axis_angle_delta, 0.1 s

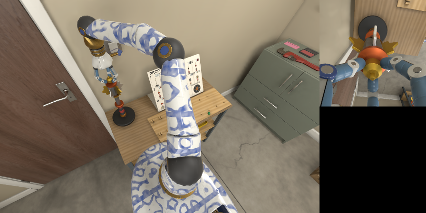R 593 89 369, 0 0 -100, -93 36 0, 28, tips 0 -22 147, 20 11 146, -18 11 147. Base. Head -29 54. Camera 4 116 867, 51 -28 -81, -48 -88 0

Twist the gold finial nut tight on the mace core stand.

position: 0.0 0.0 0.0; rotation: 0.00 0.00 -1.00 27.0; gripper: 1.3; thumb: 0.0 0.3 -0.1; index: -0.3 -0.2 0.0; middle: 0.3 -0.2 0.0
head: 0.1 -0.1
